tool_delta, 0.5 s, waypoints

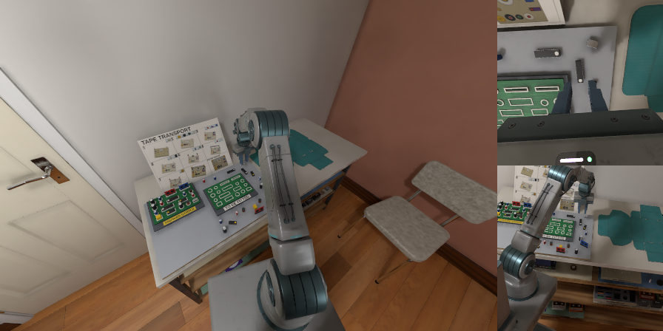R -26 626 694, 0 100 0, 81 0 59, 26. Base. Camera 727, 0 69 72, 100 0 0

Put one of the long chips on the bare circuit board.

R499499534500500500500 B500500500
